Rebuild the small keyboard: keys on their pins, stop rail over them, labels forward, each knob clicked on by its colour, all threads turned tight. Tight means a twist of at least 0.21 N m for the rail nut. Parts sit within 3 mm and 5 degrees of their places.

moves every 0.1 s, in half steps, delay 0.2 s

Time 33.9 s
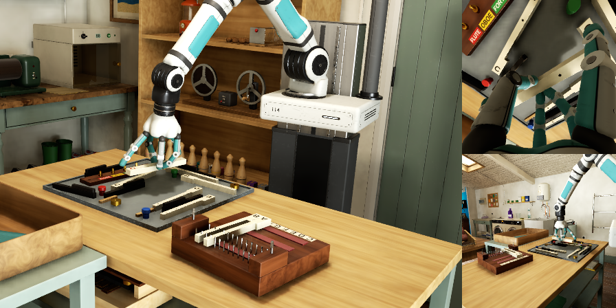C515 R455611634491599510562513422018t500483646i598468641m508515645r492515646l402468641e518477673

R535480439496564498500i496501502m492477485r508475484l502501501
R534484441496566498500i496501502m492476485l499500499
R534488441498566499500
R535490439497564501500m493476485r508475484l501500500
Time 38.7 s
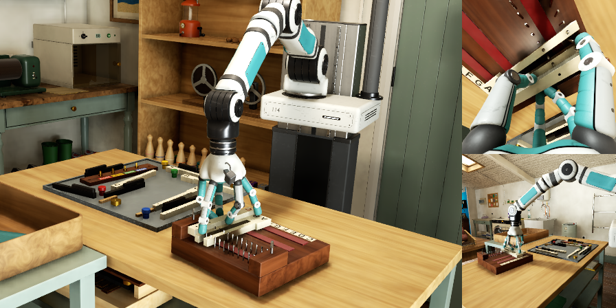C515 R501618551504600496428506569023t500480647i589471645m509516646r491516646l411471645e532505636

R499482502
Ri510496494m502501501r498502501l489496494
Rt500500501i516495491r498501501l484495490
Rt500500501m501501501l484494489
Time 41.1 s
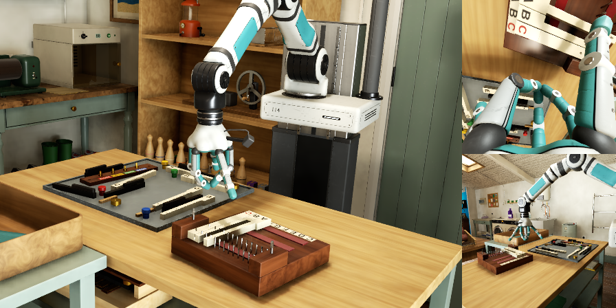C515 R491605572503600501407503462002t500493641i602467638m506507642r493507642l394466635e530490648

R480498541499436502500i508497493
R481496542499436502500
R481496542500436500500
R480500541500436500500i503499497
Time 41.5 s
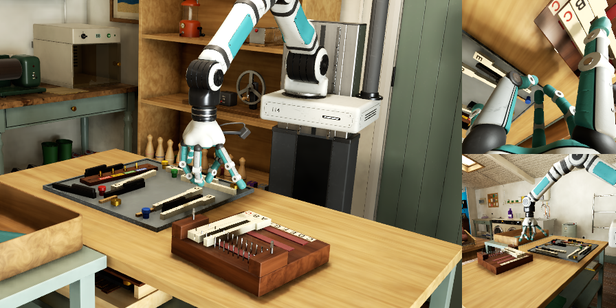C515 R487604580502600502437502423017t500483646i607465635m510514646r490513646l388463629e529486652

R480502541499436502500
R480500541499436502500
R480502541500436500500
R481504539500436500500
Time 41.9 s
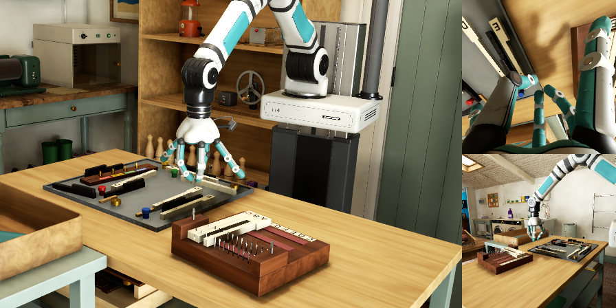C515 R482605589500600502480502402018t500483646i606466636m510514646r490514646l387463629e528483656

R481506542500436500500i505499496
R481508542500434500500
R480510541497434501500
R481516539498436499500i504499496
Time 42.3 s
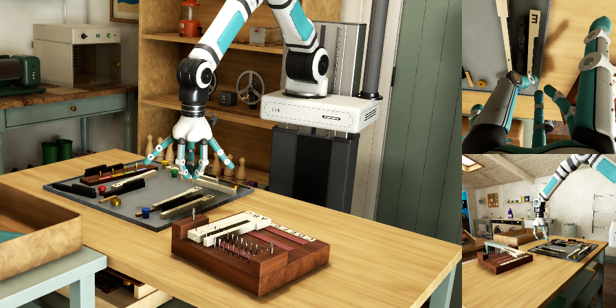C515 R478607598500600501530501405018t500483646i609465633m510514646r490514646l387463629e526481660

R481524539500436500500i503499497
R483538539500438500500i503499497
R484548537500446500500
R489550523500466500500
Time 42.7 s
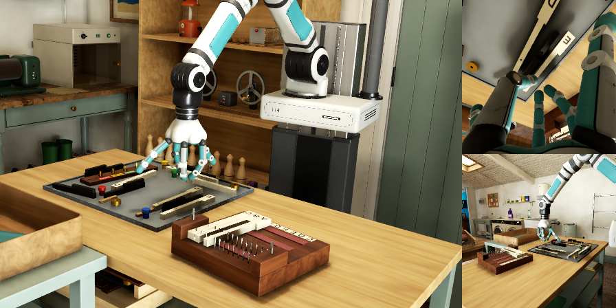C515 R474613605500600500566500425018t500483646i610465632m510514646r490514646l387463629e523481662

R495542511500486500500i503499497
R500524504
hold
Ri503499497
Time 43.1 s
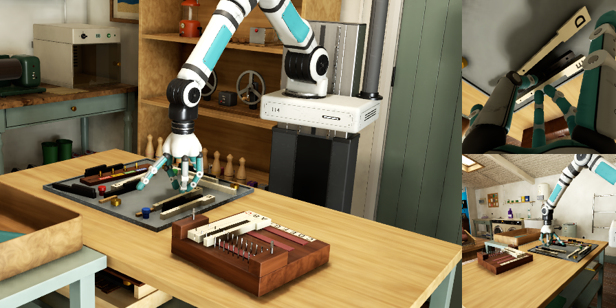C515 R473622608500600500577500437018t500483646i611464631m510514646r490514646l387463629e519485660

hold
R500498500
hold
R500504500500498500500
R500516500500496500500i502499498
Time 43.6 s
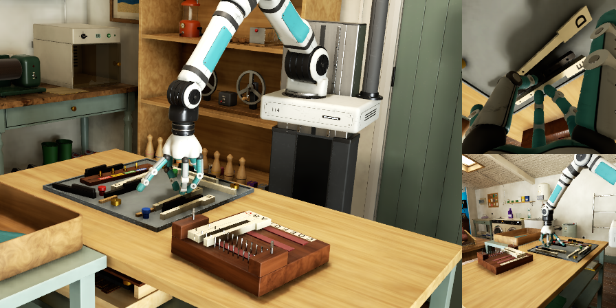C515 R473622608500600500577500437018t500483646i612464630m510514646r490514646l387463629e519485660

R503524499
R502524501498498499500
R499516502i500500499
R499506502
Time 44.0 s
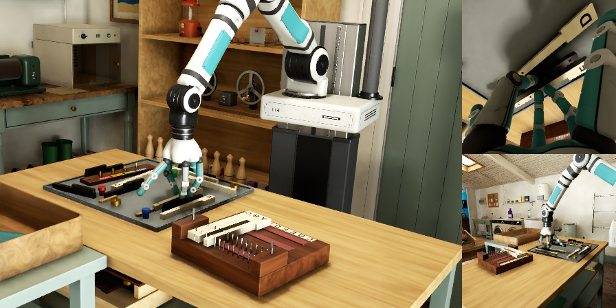C515 R473626607500600500579500438018t500483646i613464629m510514646r490514646l387463629e518488659

hold
Ri503499497
Ri504499496
R501500503t500503500i503499497m498498500r501498500
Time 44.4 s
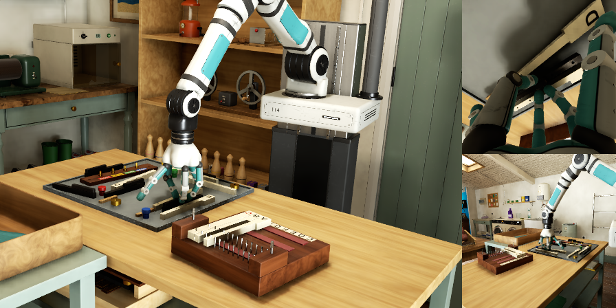C515 R473627607500600500579500438018t500483646i610464632m510514646r490514646l387463629e517488658

R501502503t500504500m498497500r502497500
R501502503t500505500i503499497
Rt500505500m497496500r503497500
Rt500499500m499498500r501498500
Rt500510494i502499498m495492495r505492495l501501502
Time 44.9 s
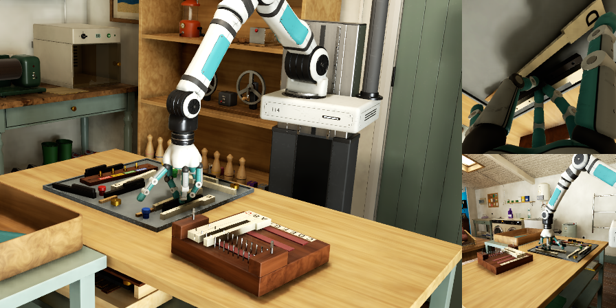C515 R473628607500600500579500438011t500487647i610465632m508511647r492512647l387463629e517488658

R499496502t500521485i499500501m489484487r511484487l503501503
R499492502t500529478i496501504m485479482r515480482l506502505
R499482502t500527479i494502505m486480483r513481483l506502505
R502472501i493502505r513480484l506502505
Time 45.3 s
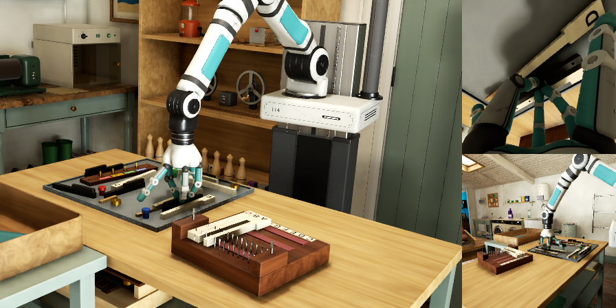C515 R473627607500600500579500438007t500489645i607465634m506510645r494510645l391465633e517488658

R502460501499502502500i494502505m487480483l506502505
R503444499499504502500i494502504r512480484l506502505
R507434490500516500500i494502504l506502504
R514430476501538498500i496501502l506502504
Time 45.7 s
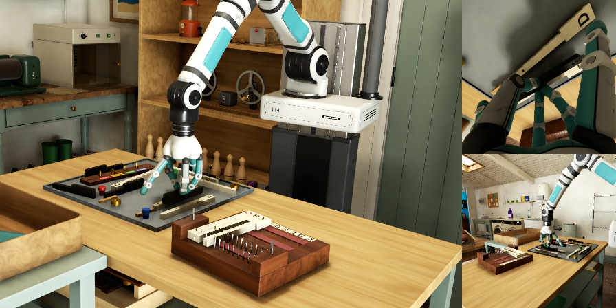C515 R473619607499600499578500437007t500489645i601467639m506510645r494510645l397467637e520483661

R519438462501556498500i496501502l507502504
R521454457500562500500i496501502l507502504
R523470458500564500500i495502502
R523478458500564500500i496502502m488479483l505502502
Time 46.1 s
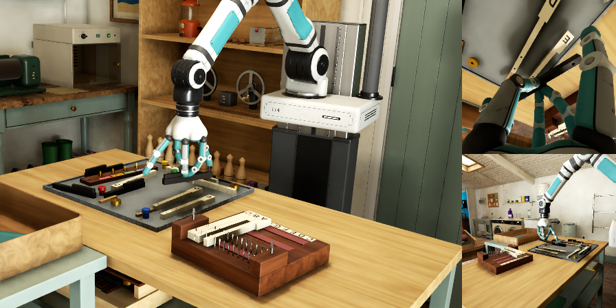C515 R477606600500600500550500413007t500489645i595469642m506510645r494510645l405469642e526479662

R523484458500564500500i496502502l504501502
R521486457500564500500
R520488459500564500500
R522492460500564500500
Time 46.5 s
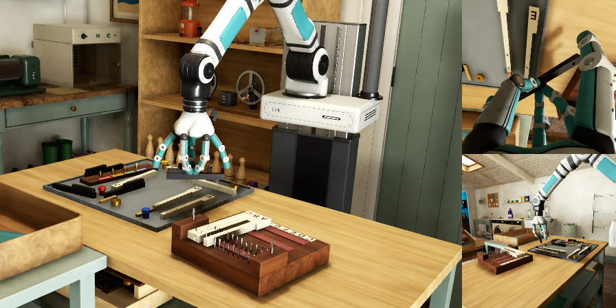C515 R482602589499600501497501400007t500489645i591471645m506510645r494510645l410470645e528481659

R523494458498564499500
R521496457498564499500
R520496459500564500500i499500500r511479483l501501500
R522496460500564500500
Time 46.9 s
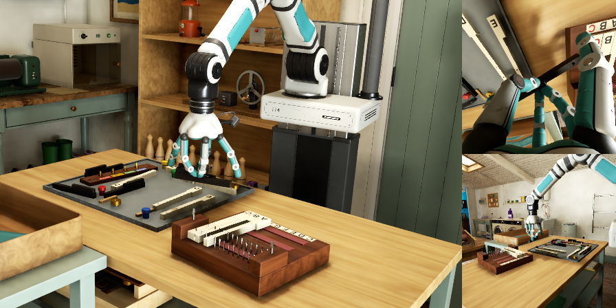C515 R486601580500600501456500410007t500489645i590471645m506510645r494510645l410470645e530484654

R523498458498566499500
R523498458498566499500
R520500459500564500500
R520500459500564500500
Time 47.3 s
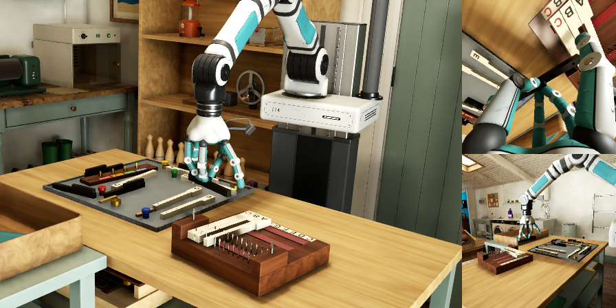C515 R492601569500600501415501448007t500489645i589471645m506510645r494510645l411471645e532488649

R522500460500564500500
R522500460498564499500
R520502459498564499500
R520504459500564500500
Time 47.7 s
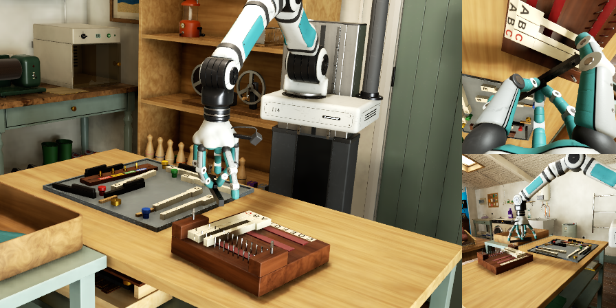C515 R497602559501600501400501494007t500489645i589471645m506510645r494510645l411471645e533493644

R523504458500564500500t500526481m489478483
R522506460498564499500
R521510461498564499500
R519516462498562499500t500526480r510479484
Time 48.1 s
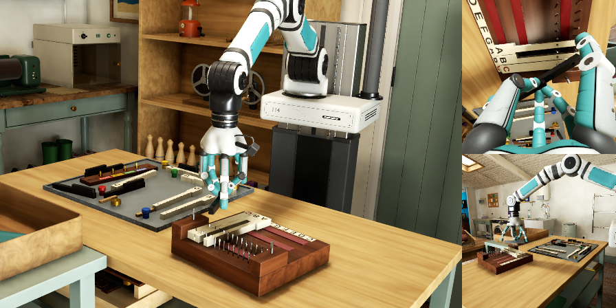C515 R502603550501600501409501542007t500489645i589471645m506509645r494509645l411471645e535500638

R515522470500548500500
R509530482500530500500
R504526493497514501500
R500512500
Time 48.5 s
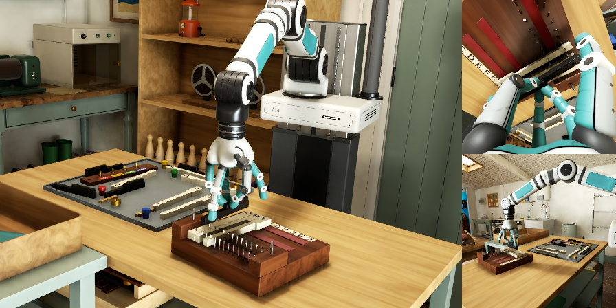C515 R505610543502600500426501568007t500489645i589471645m506509645r494509645l411471645e536508633

hold
R498498504500500500500
R499498502
hold
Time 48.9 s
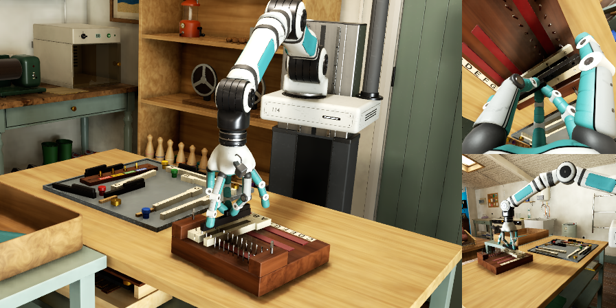C515 R505610543501600500427501568007t500489645i589471645m506509645r494509645l411471645e536509633

hold
R500500504
R500504504497502501500
R499506502
R499506502497502501500
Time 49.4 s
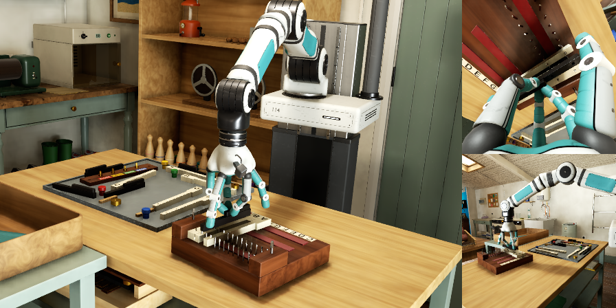C515 R505611543501600499427501568007t500489645i589471645m506509645r494509645l411471645e536509633

R499506502m490478483r509478484
R498506504
R499508502
R499508502
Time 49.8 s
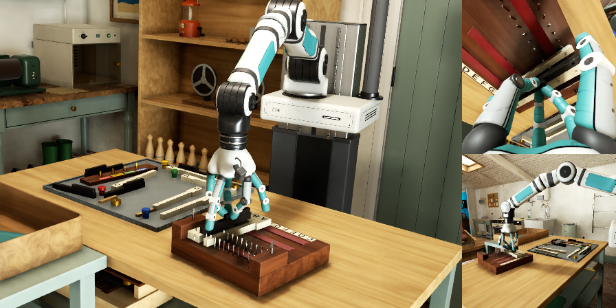C515 R505613543500600498428502569007t500489645i589471645m506509645r493509645l411471645e536509633

R499508502
R499506502
R499506502
R498506504
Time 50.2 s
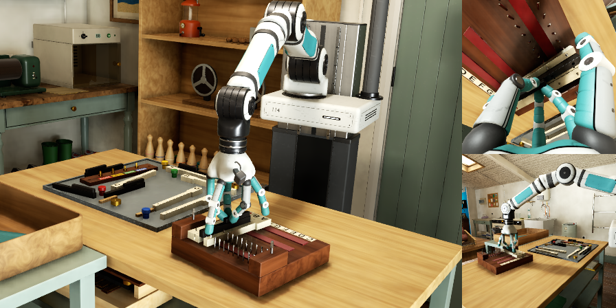C515 R505615543500600498428502569007t500489645i589471645m506509645r493509645l411471645e536511632

R500508504
R500508504
R499506502
hold
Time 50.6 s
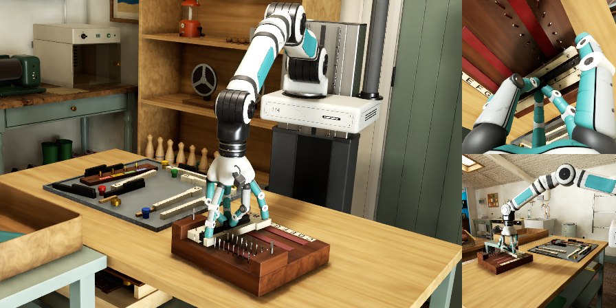C515 R505617543500600498428502569007t500489645i589471645m506509645r493509645l411471645e535511632

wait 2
Rt500514491m495488492r505488493
R501500503t500501500m500499500r500499500
Rt500499500m500501500r500501500
Rm500501500r499501500
R498496504t500500499m500500499
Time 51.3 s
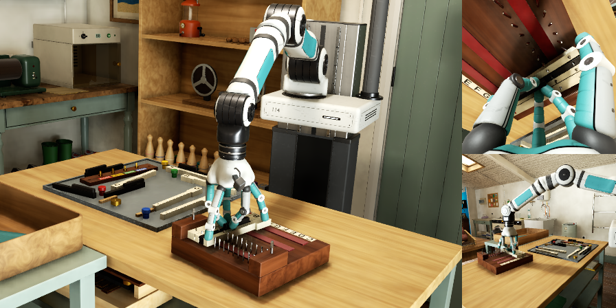C515 R505618543500600498428502569009t500487646i589471645m507510646r493510646l411471645e535512632

R498490504t500499499i502499499m501501499r499501499l498499499
R498482504t500498499m502501499r498501499
R500474504
R498460513500496500500m501501500r499501500
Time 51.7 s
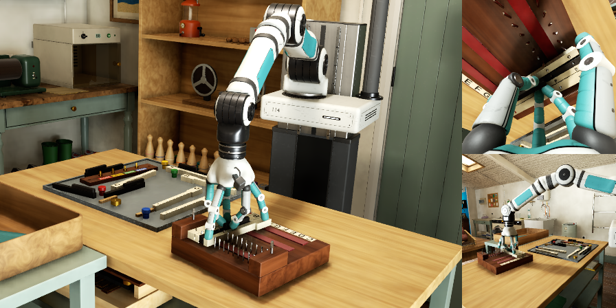C515 R505616543500600498428502569013t500485645i590471644m508512645r492512645l410471645e535511632

R497450525500488500500t500499501i509497495m501501501r499501501l491497495
R494456557500474500500t500499501i513496493m501502501r499502501l487496492
R492468585502462501500t500498501i513496492m501502501r499502501l487496492
R489478599502458501500i512496491m501501501l489496492
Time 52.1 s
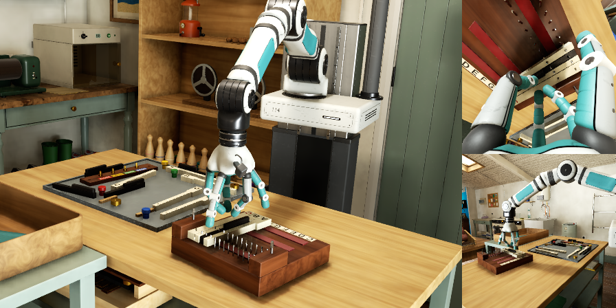C515 R504608549500600498421502562016t500484646i598468641m509513645r490513645l403469641e536501637

R488486601500456500500i510497492m501501501r500501501l492497494
R487490603501454498500l493498495
R487492603503454499500i504498496l495499496
R488494601502454501500i502499498l496499497
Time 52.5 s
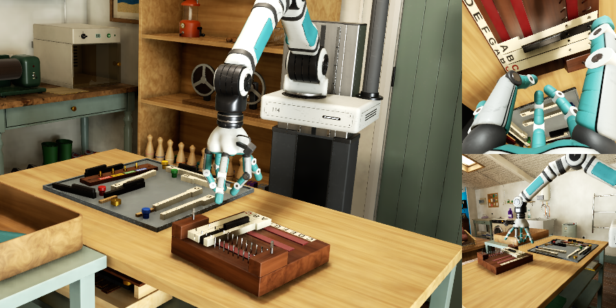C515 R502605568501600498407501536019t500482646i610465632m510514646r490514646l393465633e536485650

R488496601502454501500
R487498603502454501500
R487498603502454501500
R487500603502454501500
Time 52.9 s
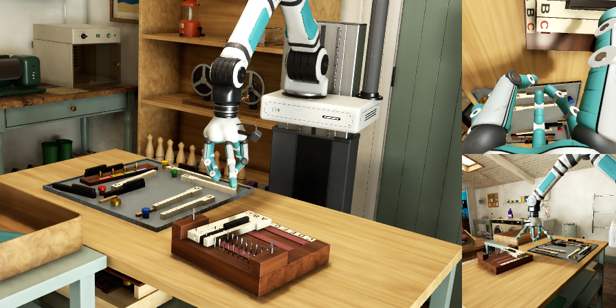C515 R500604590501600499400501502019t500482646i613463629m510514647r490514647l387464629e536475662

R488502601502454501500
R490504602502454501500
R490508602500454500500
R488512601500454500500
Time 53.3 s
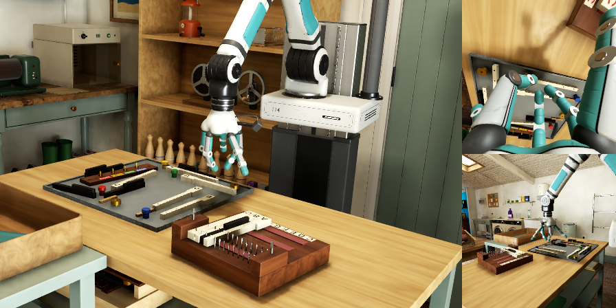C515 R497604612500600499406500467019t500482646i613463629m510514647r490514647l387464629e537468673

R489518599502456501500
R488526597502456501500
R488536592502458501500
R491550578502466501500
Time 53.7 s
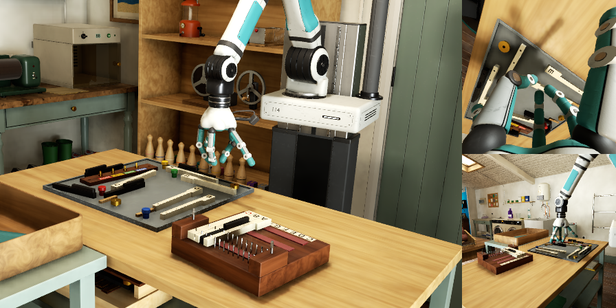C515 R495608634500600499422500437019t500482646i613463629m510514647r490514647l387464629e536465682

R495562560502474501500
R497558534500484500500
R500544513500494500500
R500524504
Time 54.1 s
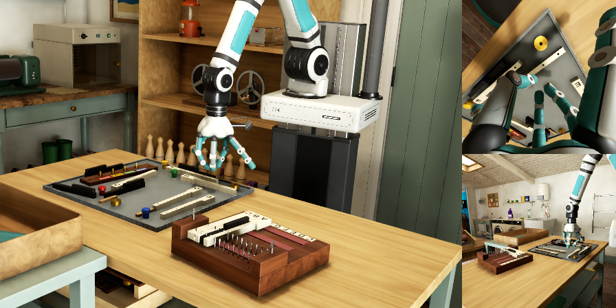C515 R493620650500600500440500420019t500482646i613463629m510514647r490514647l387464629e528468681

hold
hold
hold
R500510500
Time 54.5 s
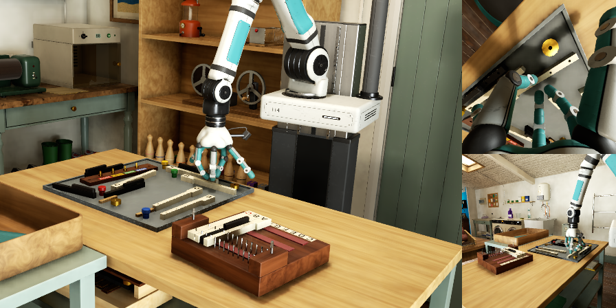C515 R493624650500600500441500420019t500482646i613463629m510514647r490514647l387464629e526470679

R500522500
R499526502500498500500
R499522502
R499512502
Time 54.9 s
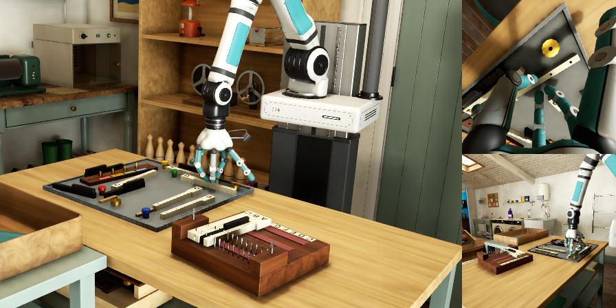C515 R493628650500600500441500419019t500482646i613463629m510514647r490514647l387464629e523472676

hold
hold
R502500501t500501500m499499500r501499500
R500504500t500504500m497496500r503496500
hold
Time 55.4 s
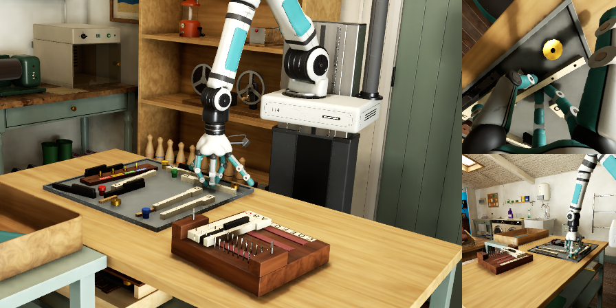C515 R493630650500600500441500419019t500482646i613463629m510514647r490514647l387464629e522474675

Rt500505500m497496500r503496500
R501498503t500501500m497495500r503495500
R501496503t500505497m497496497r503495497
R501492503t500516489i495502504m491487490r509487490l502501502
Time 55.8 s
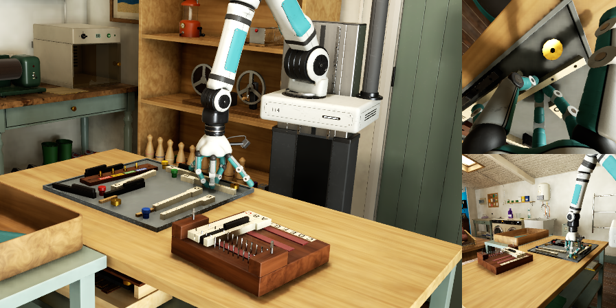C515 R492631650500600500441500419012t500486647i613463629m508512647r492511647l387464629e522474675

R501488503t500527481i494502505m486481483r514481483l505502505
R501478503t500528479i494502505m486480482r515480482l507502506
R502468501i494502505r514480482l507502506
R501452498500502500500i494502505m486480483l506502505
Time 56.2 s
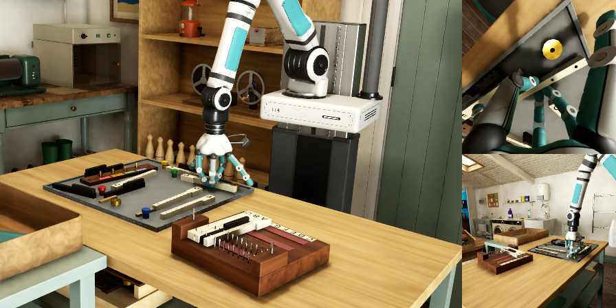C515 R492629650500600500441500419008t500487646i608465633m506509646r494509646l390465632e524472677

R503438490500506500500i494502504r513479482l506502505
R508430466500516500500i494502504m487480483
R513430437500528500500i494502504
R515444416500536500500i493502504l502500501
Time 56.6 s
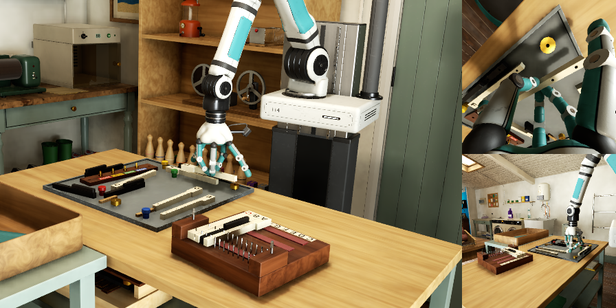C515 R493618648500600500438500421007t500488645i602467638m506509646r494509646l398467638e532466682

R516460405500540500500i493502504
R516472399501542498500i493502504l501500501
R517480397501544498500i494502503l503501502
R517486397498546499500
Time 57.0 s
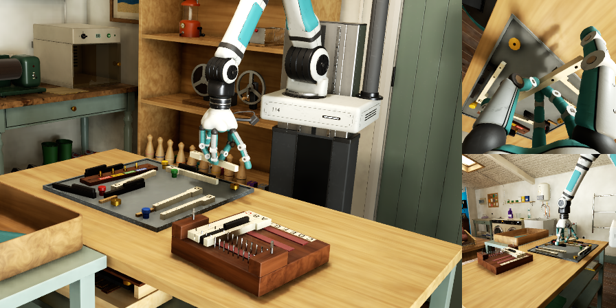C515 R496607629499600501419500441007t500488645i594469642m506509646r494509646l400467640e538466678

R517488397497546501500m487479483l502501501
R516492399498546499500
R516496399498544499500l501500500
R517498397498544499500l503501501
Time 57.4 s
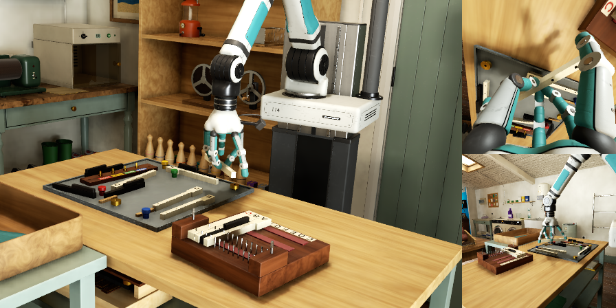C515 R500604606500600501404500472007t500488645i589471645m506509646r494509646l403468642e538471666

R519498398498546499500
R517498397500546500500m488479483l504502502
R517500397500544500500l505502502
R517502397498544499500
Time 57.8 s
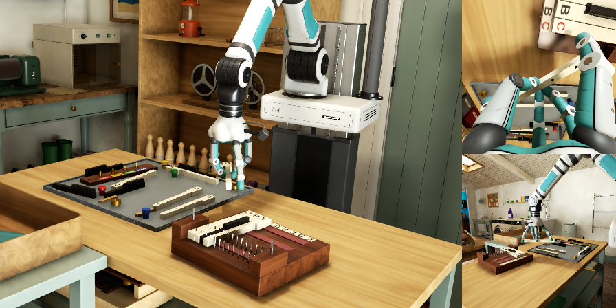C515 R504604582501600501400500507007t500488645i589471645m506509646r494509646l406469643e538480654

R516504399498546499500
R516506399497546501500
R516508399497544501500
R516512403498542499500
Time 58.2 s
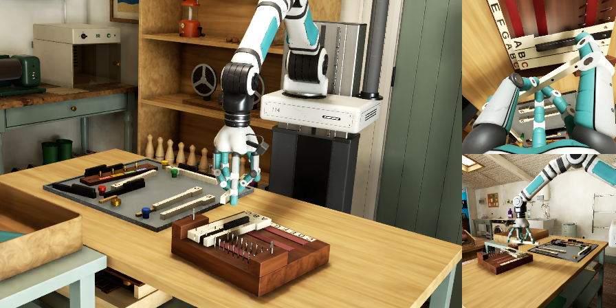C515 R508605559501600501409500540007t500488645i589471645m506509646r494509646l411471645e538494641

R514520413498538499500r512478482
R510528440497526501500
R503532470497514501500
R500518491
